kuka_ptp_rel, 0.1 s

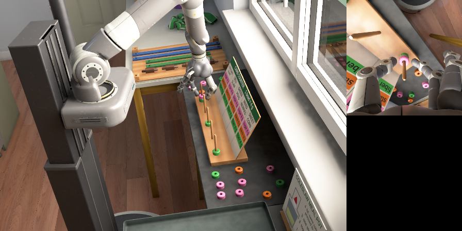R joints -23 55 35 106 -64 42 -65, 384 408 61, 0 1 -100, -82 57 1, 37, tips 0 -32 176, 30 105 171, 0 29 178, -30 105 171. Torso joints 879. Camera 531 -1227 1083, -14 81 -56, 99 10 -11

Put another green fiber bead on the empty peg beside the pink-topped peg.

GRIP(39.7)
SET_index({index_x 0.0, index_y 7.4, index_z -5.2})
SET_ring({ring_x 0.0, ring_y 7.3, ring_z -5.2})
